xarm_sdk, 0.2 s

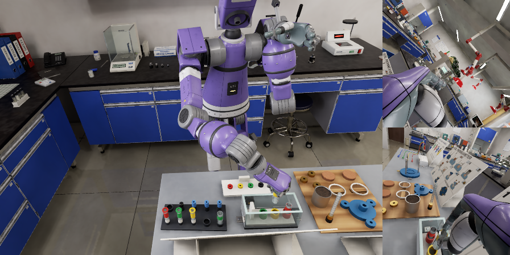R 589 -33 1009, -17 20 -96, 70 71 3, 7, tips 16 31 124, 16 61 125, 7 45 63, -10 42 56. L 456 4 1468, 68 -73 7, -73 -68 -4, 96, tips 15 12 123, 21 -106 124, 4 -106 125, -13 -107 122. Base. Camera 1079 -380 1670, -81 13 -58, 20 98 -7
right.set_servo_cartesian([589.0, -32.9, 1009.1, 178.2, -15.2, 135.8])
right.set_gripper_position(60)
right.move_thumb(15.9, 31.2, 123.9)
right.move_index(16.1, 61.1, 125.4)
right.move_middle(6.7, 44.9, 63.1)
right.move_ring(-10.1, 42.5, 56.0)
left.set_servo_cartesian([456.0, 4.1, 1467.6, -27.0, -85.3, 159.7])
left.set_gripper_position(850)
left.move_thumb(15.1, 12.0, 123.1)
left.move_index(21.1, -105.7, 124.2)
left.move_middle(4.0, -106.2, 125.3)
left.move_ring(-12.5, -106.9, 121.5)
base.move(0.0, 0.0, 0.0)

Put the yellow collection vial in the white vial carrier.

right.set_servo_cartesian([591.9, -24.4, 976.1, 178.0, -14.8, 136.4])
right.set_gripper_position(0)
right.move_thumb(17.0, 41.2, 121.0)
right.move_index(17.3, 50.6, 122.0)
right.move_middle(6.7, 45.0, 63.1)
right.move_ring(-10.1, 42.5, 55.9)
left.set_servo_cartesian([455.7, 3.6, 1467.7, -27.3, -85.3, 160.0])
base.move(-0.2, -0.2, 0.0)
